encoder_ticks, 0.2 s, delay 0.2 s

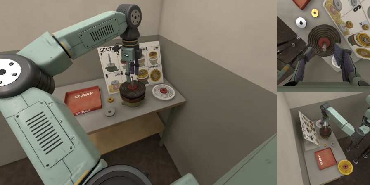R joints -28 117 74 94 61 102 -116, 649 -204 1017, 0 1 -100, 68 -73 -1, 64. Torso joints 580. Camera 230 -37 1315, 66 -32 -68, -44 -90 0
1727,3382,2891,3123,2741,3213,725,64,580

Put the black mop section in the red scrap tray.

1714,3338,2938,3195,2785,3144,702,64,580
